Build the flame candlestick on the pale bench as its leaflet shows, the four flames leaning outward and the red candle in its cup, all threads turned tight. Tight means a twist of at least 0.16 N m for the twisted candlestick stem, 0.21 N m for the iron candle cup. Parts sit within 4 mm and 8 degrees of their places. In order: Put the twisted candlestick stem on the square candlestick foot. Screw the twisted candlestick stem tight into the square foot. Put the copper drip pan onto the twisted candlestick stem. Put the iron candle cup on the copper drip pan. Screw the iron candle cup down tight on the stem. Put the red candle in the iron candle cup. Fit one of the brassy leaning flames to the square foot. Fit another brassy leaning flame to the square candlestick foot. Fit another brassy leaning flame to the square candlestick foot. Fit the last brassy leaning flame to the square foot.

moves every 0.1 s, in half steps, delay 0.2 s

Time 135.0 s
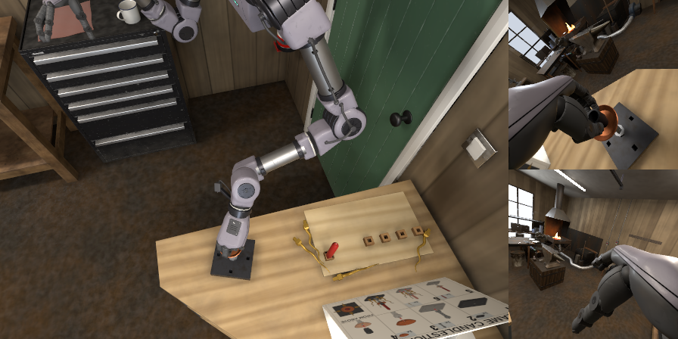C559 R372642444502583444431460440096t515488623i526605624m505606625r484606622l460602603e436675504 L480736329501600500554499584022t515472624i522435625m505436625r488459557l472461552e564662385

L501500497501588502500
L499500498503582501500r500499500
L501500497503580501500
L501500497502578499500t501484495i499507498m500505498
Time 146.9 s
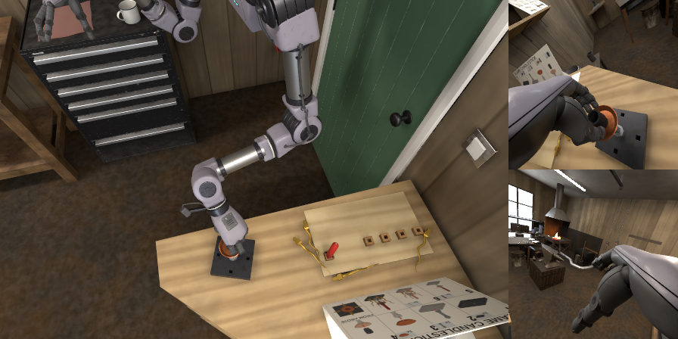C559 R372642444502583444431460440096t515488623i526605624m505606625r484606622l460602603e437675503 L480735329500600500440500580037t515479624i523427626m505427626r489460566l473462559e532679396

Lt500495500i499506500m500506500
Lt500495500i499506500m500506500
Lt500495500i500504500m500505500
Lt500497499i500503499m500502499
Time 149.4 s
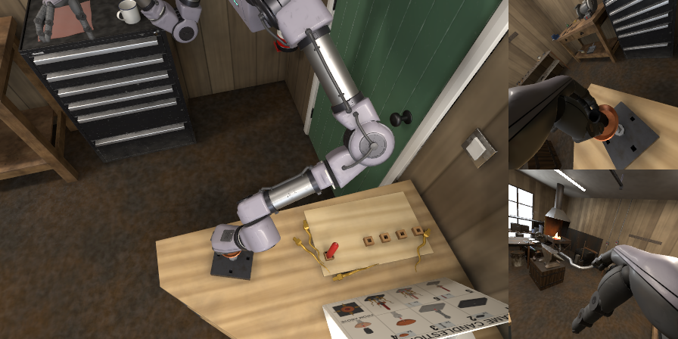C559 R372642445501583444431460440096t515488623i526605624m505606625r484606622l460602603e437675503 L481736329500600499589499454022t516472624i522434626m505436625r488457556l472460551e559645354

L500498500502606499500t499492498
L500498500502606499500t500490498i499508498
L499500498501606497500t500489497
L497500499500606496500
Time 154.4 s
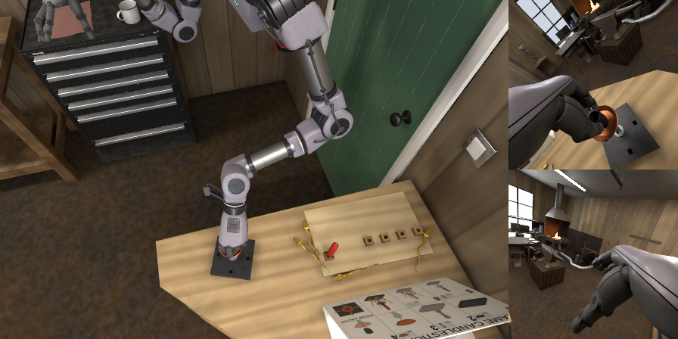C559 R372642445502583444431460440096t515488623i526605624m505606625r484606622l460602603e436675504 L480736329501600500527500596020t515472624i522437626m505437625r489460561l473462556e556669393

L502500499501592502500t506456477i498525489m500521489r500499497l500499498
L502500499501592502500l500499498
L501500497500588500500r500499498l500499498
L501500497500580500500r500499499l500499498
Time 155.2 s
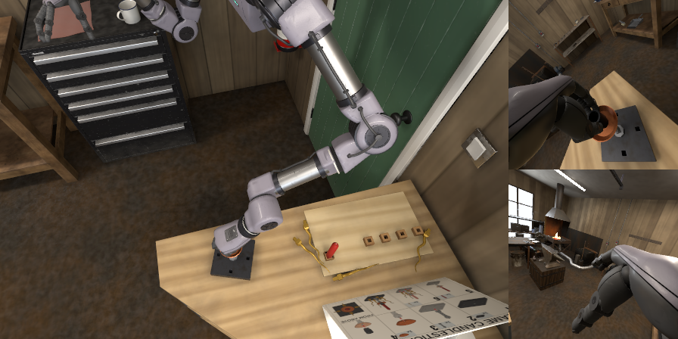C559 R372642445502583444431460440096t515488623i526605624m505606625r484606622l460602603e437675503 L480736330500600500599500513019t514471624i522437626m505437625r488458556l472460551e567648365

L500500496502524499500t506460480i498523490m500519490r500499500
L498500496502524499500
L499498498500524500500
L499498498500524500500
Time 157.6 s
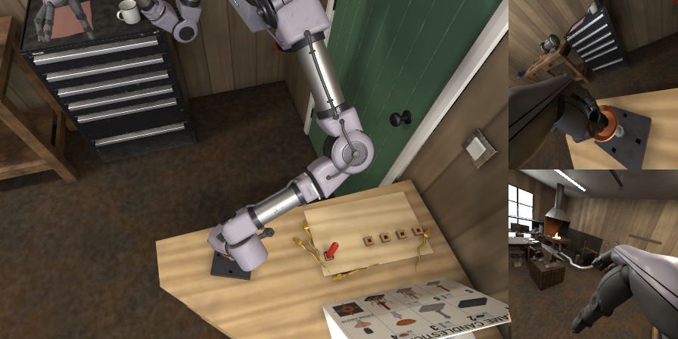C559 R372642445502583444431460440096t515488623i526605624m505606625r484606622l460602603e437675503 L481736329500600500569500428019t516471624i522436626m505437625r488457556l472460551e551650353

L499498498500508500500
L499498498500508500500t504460480m500519490
L499498498500508500500
L499500498500500500500
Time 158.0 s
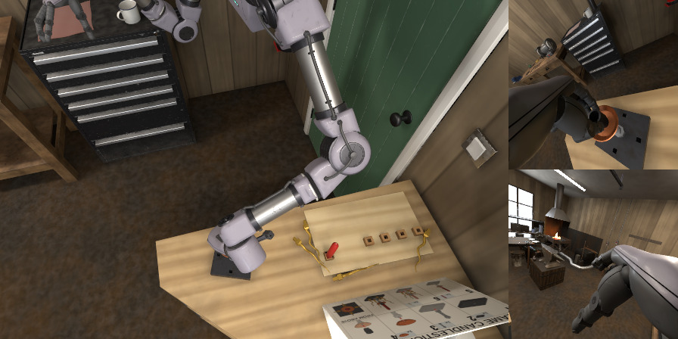C559 R372642445502583444431460440096t515488623i526605624m505606625r484606622l460602603e437675503 L481736329500600500565501424019t516471624i522436626m505437625r488457556l472460551e550651353

hold
hold
hold
hold
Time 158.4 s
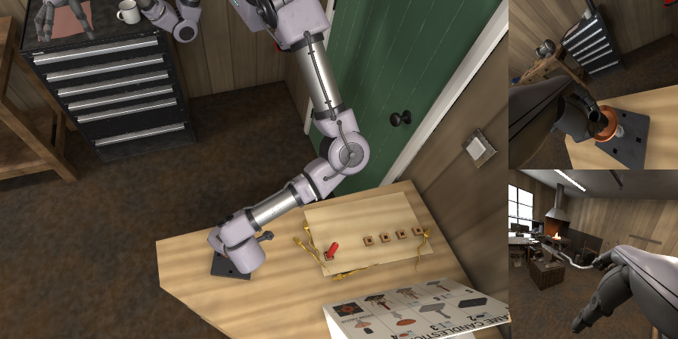C559 R372642445502583444431460440096t515488623i526605624m505606625r484606622l460602603e436675503 L481736329500600501565501424019t516471624i522436626m505437625r488457556l472460551e550651353

L499500498500512500500
L499498498500524500500
L500498500500530500500
L500500500500530500500
L499500498500530500500t502459480i498525490
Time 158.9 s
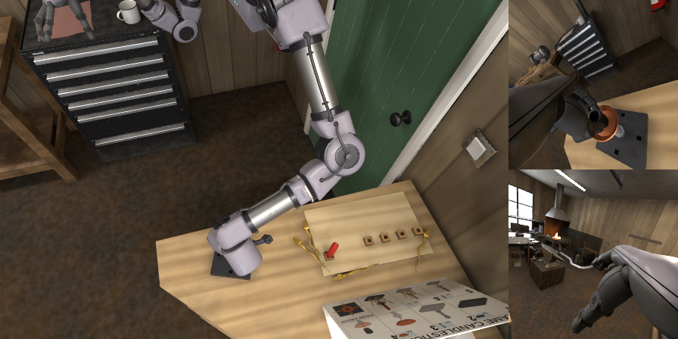C559 R372642445502583444431460440096t515488623i526605624m505606625r484606622l460602603e437675503 L481736329499600501554501416019t516471624i522436626m505437625r488457556l472460551e546653354

L500498500500528500500
L500498500500518500500
hold
hold
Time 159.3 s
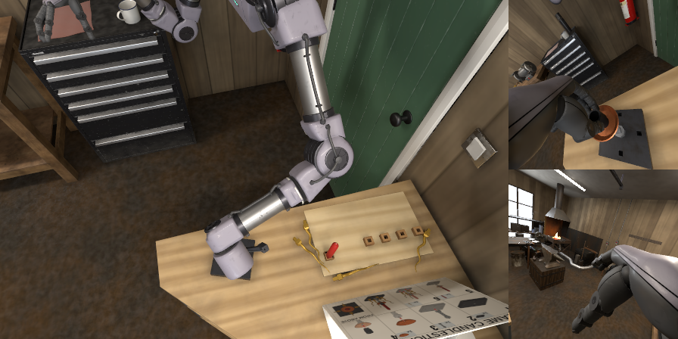C559 R372642445502583444431460440096t515488623i526605624m505606625r484606622l460602603e437675503 L480736329499600501538501408019t517471624i522436626m505437625r488457556l472460551e542656354

Lt501460481
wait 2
L500500500500516500500
L500500500500526500500
L500500500499518498500t500461481i498525490m500519491
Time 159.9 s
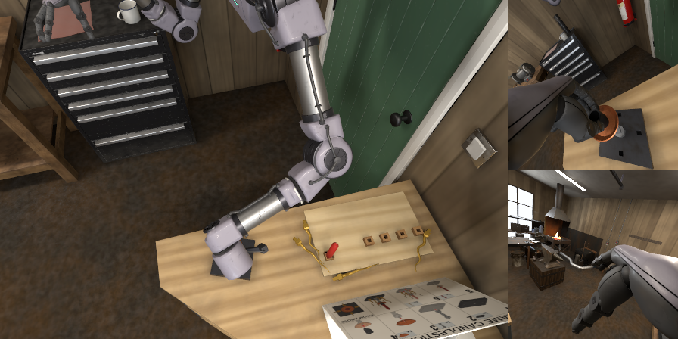C559 R372642445502583444431460440096t515488623i526605624m505606625r484606622l460602603e436675503 L480736329499600501534501406019t517471624i522436626m505437625r488457556l472460551e540657355

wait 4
Lt499479493i499513496m500510496
Lt500499500i500501500m500501500
Lt500501500i500499500m500499500
hold
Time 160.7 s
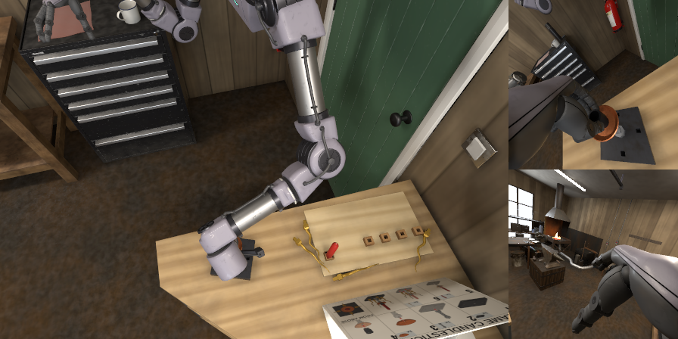C559 R372642445502583444431460440096t515488623i526605624m505606625r484606622l460602603e436675503 L480736329500600501528501404020t517471624i522436626m505437625r488457556l472460551e538658355

Lt499500500i500500499m500499500
Lt499500500i500499500m500499500
Lt499504500i500495500m500495500
Lt498507499i501492499m500491499r500502504l500501504
Lt498509499i501492499m500489499r500503507
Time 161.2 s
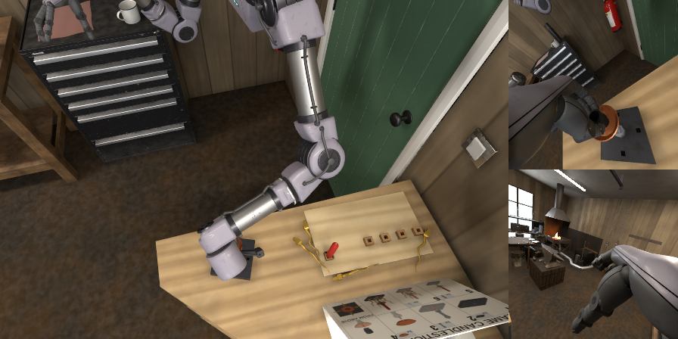C559 R372642445502583444431460440096t515488623i526605624m505606625r484606622l460602603e436675503 L480736329500600501527500404025t517474625i522433626m505434626r488457556l472460551e538658355

Lt499505500i500496500m500494500l500501504
Lm500499500r500501505l500501504
Lt500499500r500500503l500501504
Lm500501500r500500503l500501503
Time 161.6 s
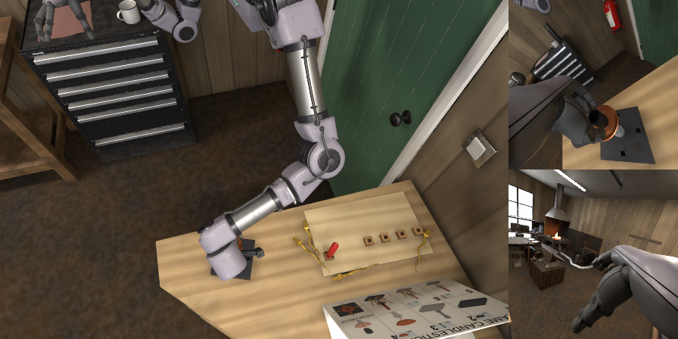C559 R372642445502583444431460440096t515488623i526605624m505606625r484606622l460602603e436675503 L481736329500600501527500404043t515482624i523425626m505424625r489460563l473461555e538658355

hold
hold
L500498500l500500501
hold
hold
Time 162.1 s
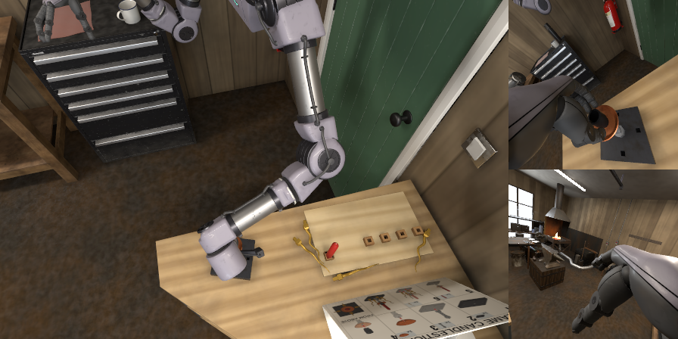C559 R372642445502583444431460440096t515488623i526605624m505606625r484606622l460602603e436675503 L480736329500600501527501404041t516481624i523425626m505425625r489460566l473462559e538658355

L497480499499500503500
L494446496497502504500
L470436486496502513500
L431452474491500531500
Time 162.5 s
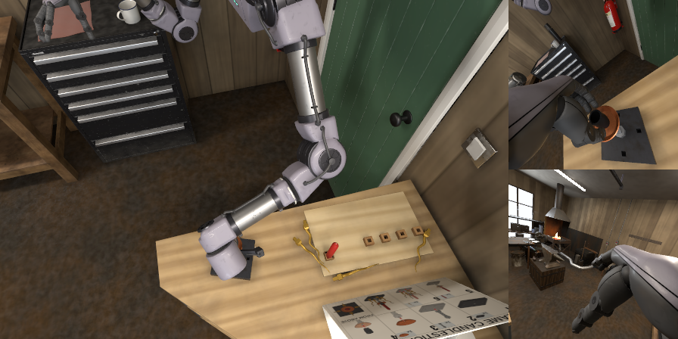C559 R372642445502583444431460440096t515488623i526605624m505606625r484606622l460602603e436675503 L480732329499600500527500404041t516481624i523425626m505425625r489460566l473462560e541655353

L401474467486496543500
L391488465484490544500
L389494466487486545500
L390492468487484545500
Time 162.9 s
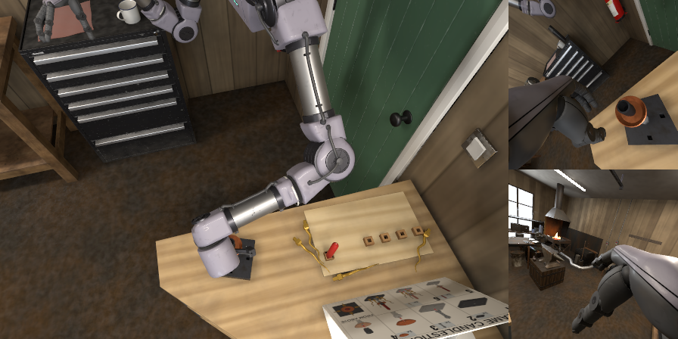C559 R372642445502583444431460440096t515488623i526605624m505606625r484606622l460602603e437675503 L463723323476597491528498404041t516481624i523425626m505425625r489460566l473462560e538654350

L395486474487484540500
L409482483489488537500
L423480489491490531500
L441480494492492524500
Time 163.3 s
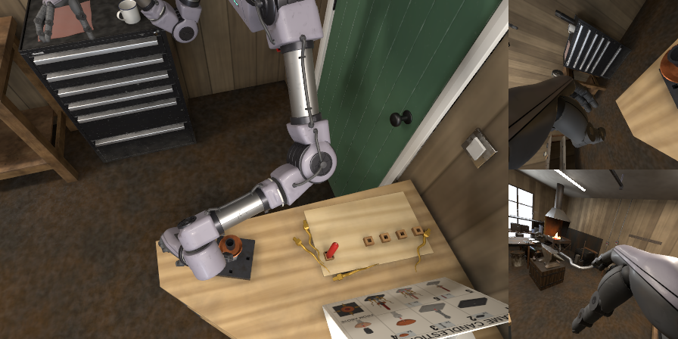C559 R372642445501583444431460440096t515488623i526605624m505606625r484606622l460602603e437675503 L439720316450584479539500408041t516481624i523425626m505425625r489460566l473462560e529659352

L459484498495496516500
L482492500497498508500
hold
hold
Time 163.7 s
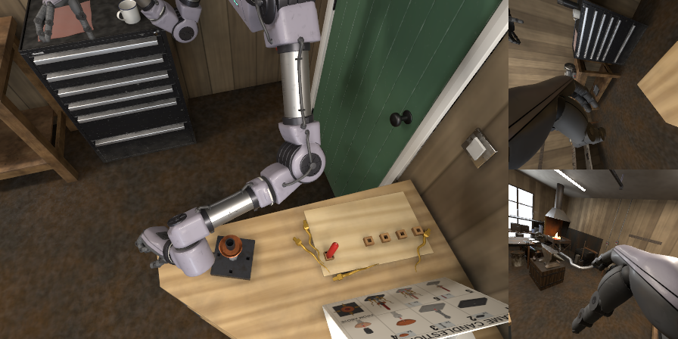C559 R372642445501583444431460440096t515488623i526605624m505606625r484606622l460602603e437675503 L428716315439574473543502410041t516481624i523425626m505425625r489460566l473462560e526660354

hold
B499500503
B497499511
B494498523
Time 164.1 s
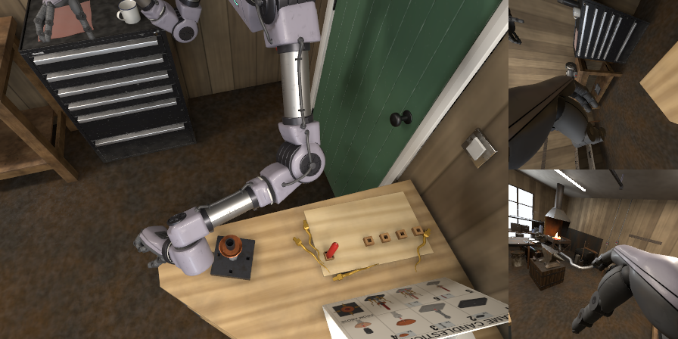C559 R372642444502583444431460440096t515488623i526605624m505606625r484606622l460602603e436675503 L428716315439574472543502410041t516481624i523425626m505425625r489460566l473462560e527660354

B491497536
B487496547
B485496556
B483495564
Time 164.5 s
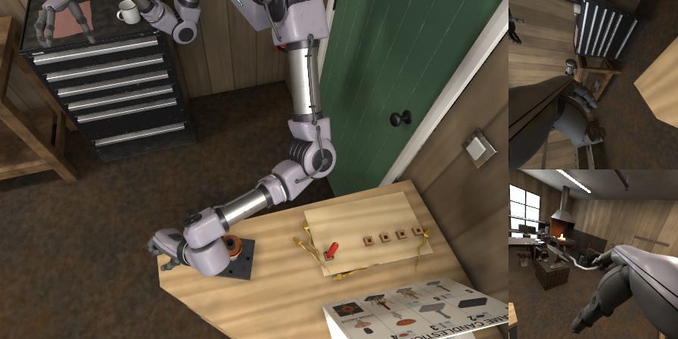C559 R376642436506583444436460434096t515488623i526605624m505606625r484606622l460602603e436675499 L443716311441574467551502414041t516481624i523425626m505425625r489460566l473462560e541660360

B482494571
B480493575
B480493576
B480493576
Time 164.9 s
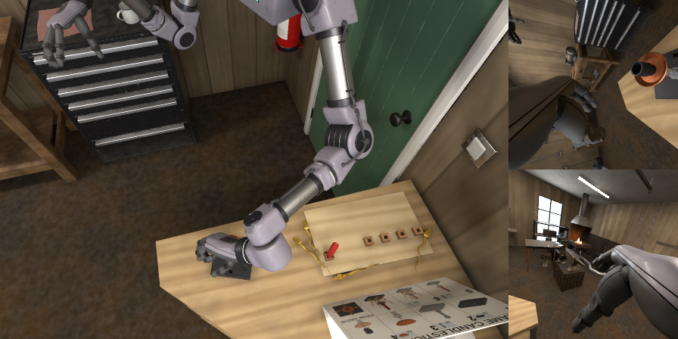C559 R390642417517583446450460423096t515488623i526605624m505606625r484606622l460602603e436675491 L480716308449574456567502426041t516481624i523425626m505425625r489460566l473462560e568660376

B481493575
B482494568
B484495563
B486496555
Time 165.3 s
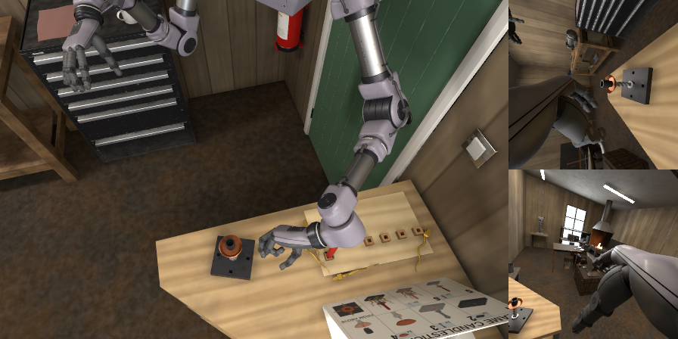C559 R410642400529583452469460414096t515488623i526605624m505606625r484606622l460602603e438675482 L522716314460574446582502442041t516481624i523425626m505425625r489460566l473462560e591660399

B488496545
B491497535
B494498522
hold
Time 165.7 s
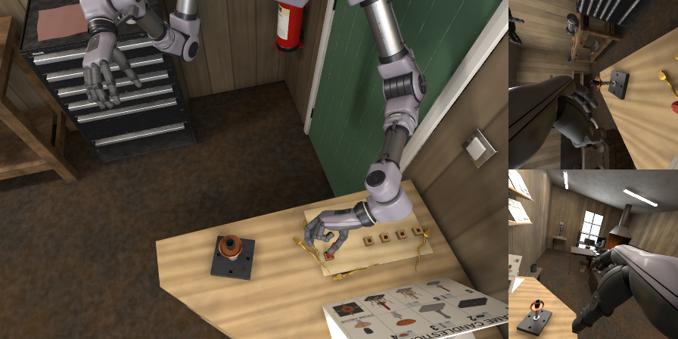C559 R425642391536583457483460410096t515488623i526605624m505606625r484606622l460602603e440675476 L550716323469574440590502456041t516481624i523425626m505425625r489460566l473462560e604660417

hold
hold
hold
hold
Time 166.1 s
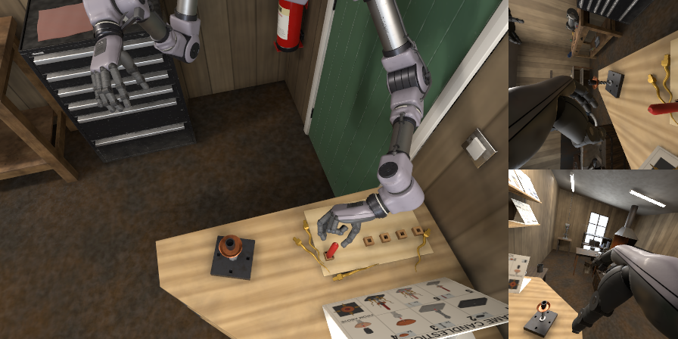C559 R428642389537583458485460409096t515488623i526605624m505606625r484606622l460602603e440675476 L554716325470574440591502458041t516481624i523425626m505425625r489460566l473462560e605660419

L511528517496498502500
L524556535490496503500
L531574549486492503500
L533574548486488503500
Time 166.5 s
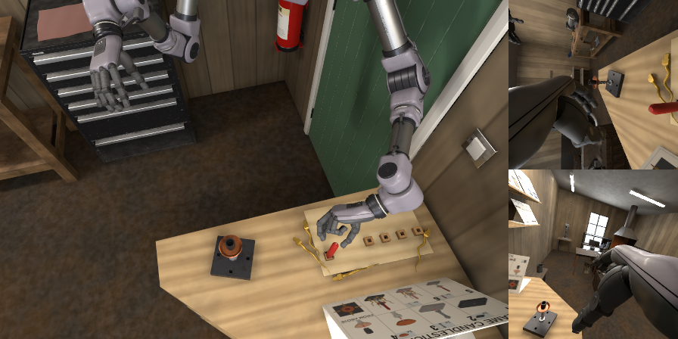C559 R428642389537583458485460410096t515488623i526605624m505606625r484606622l460602603e440675476 L555720327471573438591502459041t516481624i523425626m505425625r489460566l473462560e607661422

L531572545487488502500
L527562531489490501500
L513548509493494499500
L501536493
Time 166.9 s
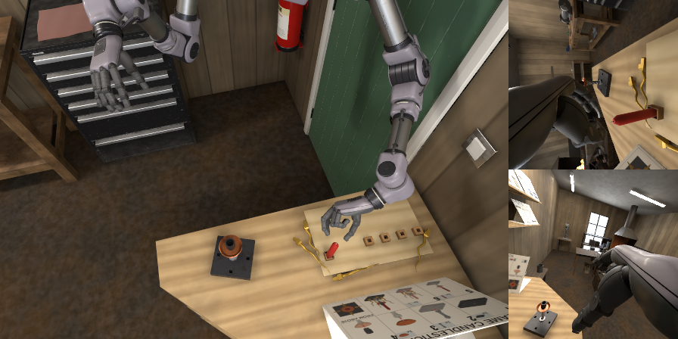C559 R428642389537583458485460409096t515488623i526605624m505606625r484606622l460602603e440675476 L562735337475566429594500466041t516481624i523425626m505425625r489460566l473462560e609663431

L495518489500500500500
hold
hold
hold
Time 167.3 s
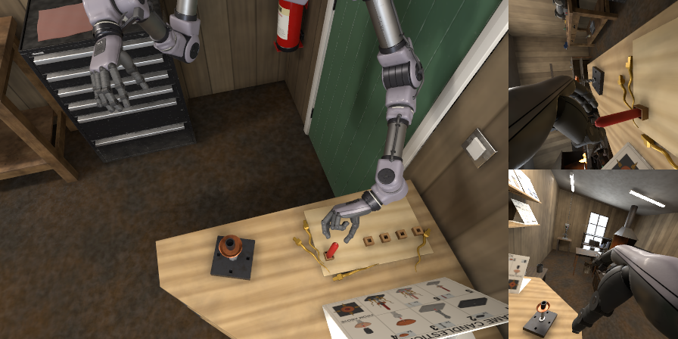C559 R428642389537583458485460409096t515488623i526605624m505606625r484606622l460602603e440675476 L562741336476564427595499468041t516481624i523425626m505425625r489460566l473462560e605665430

hold
L501518493500498500500
L499534485
L494538483501500502500
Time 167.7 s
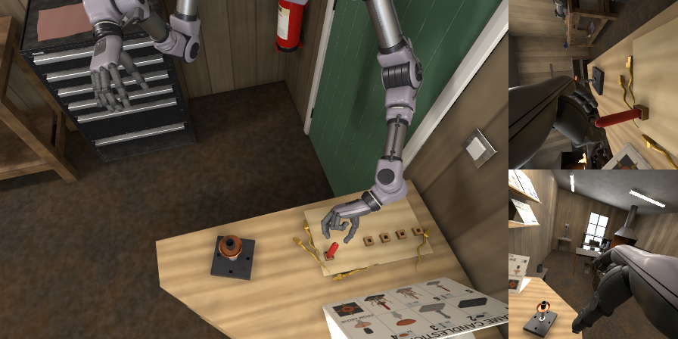C559 R428642389537583458485460409096t515488623i526605624m505606625r484606622l460602603e440675476 L563743336477564427595499468041t516481624i523425626m505425625r489460566l473462560e604665429

L495534485
L496528488
L496520491
L498510496
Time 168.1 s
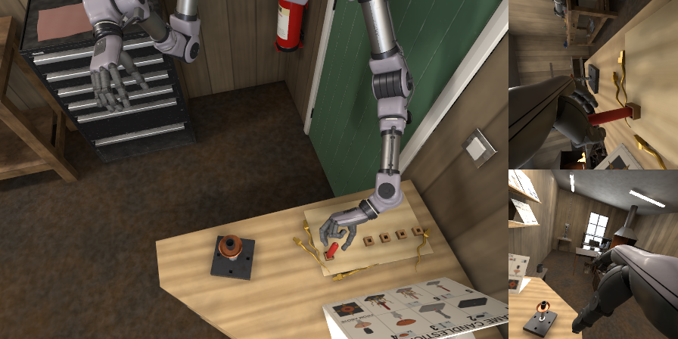C559 R428642389537583458485460409096t515488623i526605624m505606625r484606622l460602603e440675476 L562750332476564427595500468041t516481624i523425626m505425625r489460566l473462560e595667421

hold
hold
Lt499498500i500505499m500503500
Lt499494500i499508499m500506500
Lt500491501i499511500m500509501
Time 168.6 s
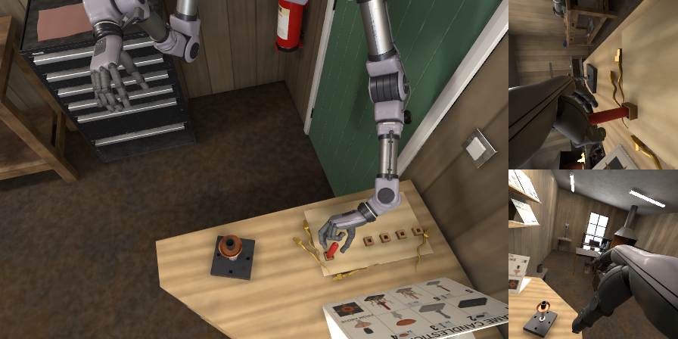C559 R428642389537583458485460409096t515488623i526605624m505606625r484606622l460602603e440675476 L562751332476564427595500468041t516481624i523425626m505425625r489460566l473462560e594667420

Lt500490500i499511500m500510500
Lt500490500i500504500m500507500
Lt500496500i500504500m500505500
Lt501495498i500505499m500503499
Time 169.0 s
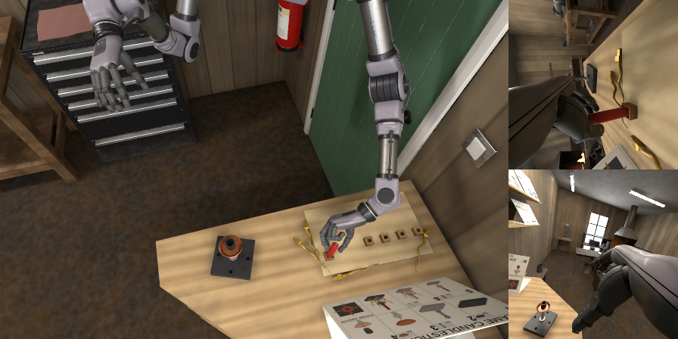C559 R428642389537583458485460409096t515488623i526605624m505606625r484606622l460602603e440675476 L562751332476564427595500468019t515471624i522438625m505436625r489460566l473462560e594667420

Lt503478491i499514495m500511494r500500497l500500498
Lt505464482i498520491m500517490
Lt504464482m500517491r500500497l500500497
L499498498t505463481i498521491m500518491r500500497
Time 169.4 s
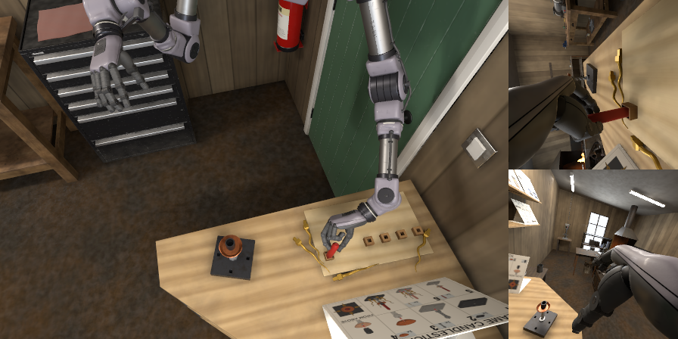C559 R428642389537583458485460409096t515488623i526605624m505606625r484606622l460602603e440675476 L562751332476564427595500468014t515468624i522440625m505439624r489460565l473462559e594667420

L499492498t505463481r500500497l500500498
L501486497t505465483i498520491m500517491r500500497l500500498
L502482499t504469485i498519492m500516492r500499497l500500498
L500478500t503472488i499517493m500514493l500500498
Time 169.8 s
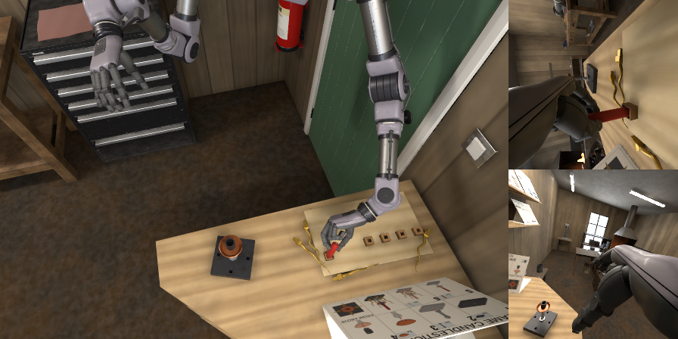C559 R428642389537583458485460409096t515488623i526605624m505606625r484606622l460602603e440675476 L561750332476564427595500468013t515467623i522439625m505439625r489460561l473462556e595667421

L500474500t503475490i499515494m500513494r500499497l500499498
L500476500t503477490m500512494l500499498
L500482500t502478492i499513495m500511495r500499498l500499498
L500488500t502479492l500499498
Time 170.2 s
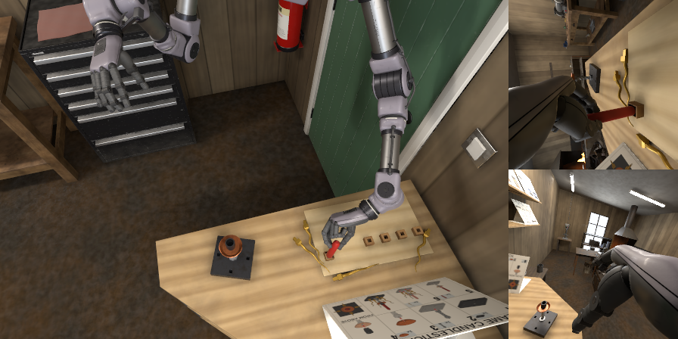C559 R428642389537583458485460409096t515488623i526605624m505606625r484606622l460602603e440675476 L562745332476564427595499468014t515468623i522440625m505439625r488459557l473462553e599666424

L500494500t503475490i499514494m500512494r500499499
Lt503474489i499515494l500499499
Lt503472488i499516494m500513493
Lt504470487m500514493
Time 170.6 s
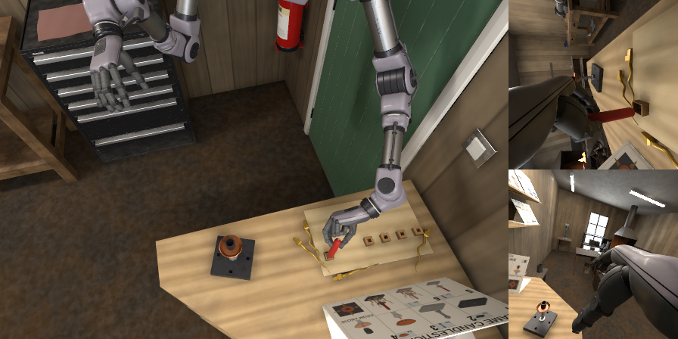C559 R428642389537583458485460409096t515488623i526605624m505606625r484606622l460602603e440675476 L562743332476564427595499468014t515468623i522440625m505439625r488458556l472460551e600666425

L496484500i499517493
L488456499504502500500
L470434499506508499500
L448426499510514497500
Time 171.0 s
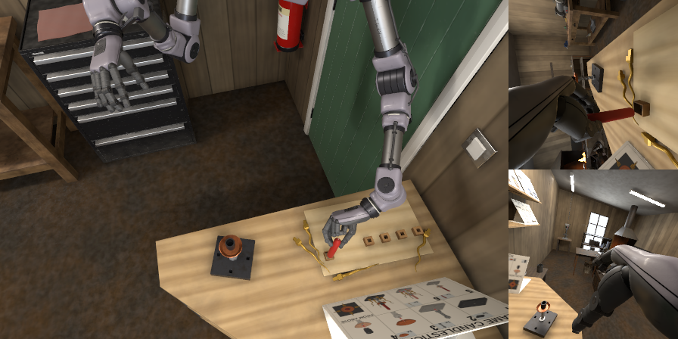C559 R428642389537583458485460409096t515488623i526605624m505606625r484606622l460602603e440675476 L561741332476564427595500468014t515468623i522440625m505439624r488457555l472460551e602665426

L429428502511520499500
L418434501507522501500
L414440503503522501500t504471488i499516494
L411446505502522504500
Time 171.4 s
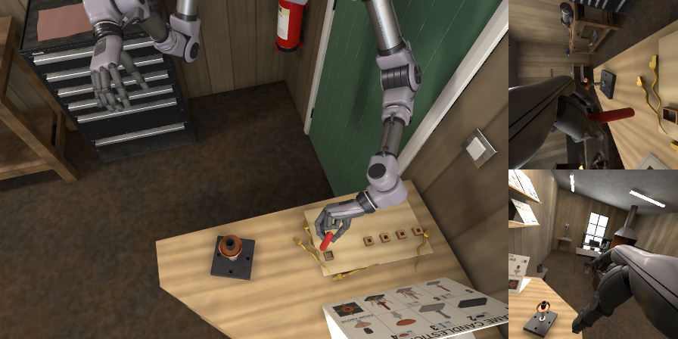C559 R428642389537583458485460409096t515488623i526605624m505606625r484606622l460602603e440675476 L549726332469570435591501457014t515468623i522440625m505439624r488457555l472460551e601666425

L410448503503522505500
L407450502503522505500
L407456502501522506500t504473489m500513494
L405460498501520506500
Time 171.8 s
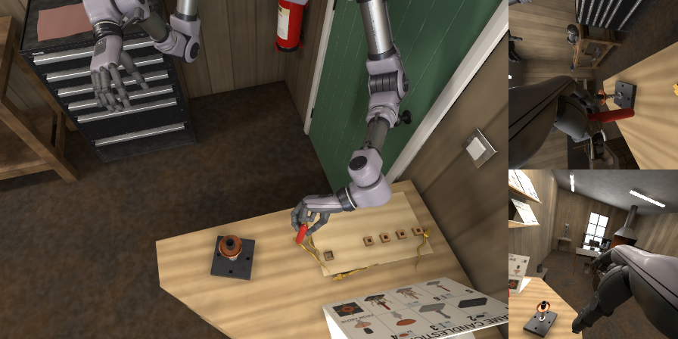C559 R428642389537583458485460409096t515488623i526605624m505606625r484606622l460602603e440675476 L529714333457570442582504443014t515468623i522440625m505439624r488457555l472460551e589669420

L401464494501520506500
L400470492500520504500
L400476492498520501500
L399482490496522497500
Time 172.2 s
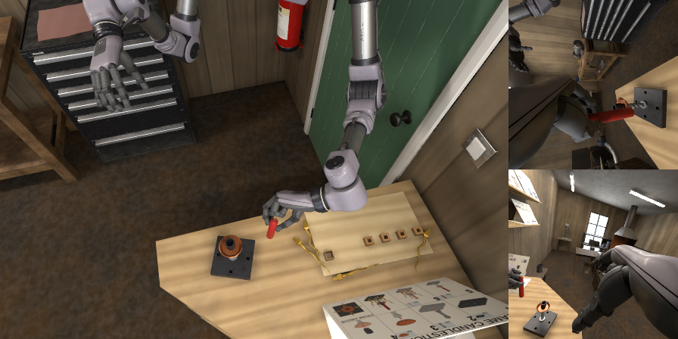C559 R428642389537583458485460409096t515488623i526605624m505606625r484606622l460602603e440675476 L507705333446568450572508431014t515468623i522440625m505439624r488457555l472460551e571670413

L407494488495524494500
L427512488492524493500
L452528493492520493500
L479538499
